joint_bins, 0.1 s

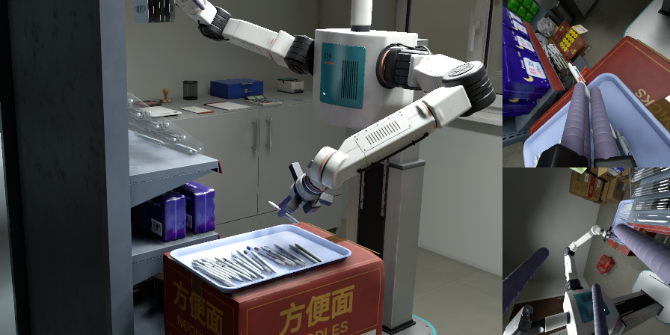R joints 126 68 86 92 131 85 -45, 567 -226 1418, 17 91 -37, 85 -33 -41, 116. L joints 94 62 58 94 131 63 -145, 562 224 870, -8 -75 -65, -83 42 -38, 12. Torso joints 761. Camera 1714 1500 1436, -61 -75 -25, -78 63 2

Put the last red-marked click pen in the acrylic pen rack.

128 128 128 128 128 128 128 255 135 126 128 134 124 123 142 22 128
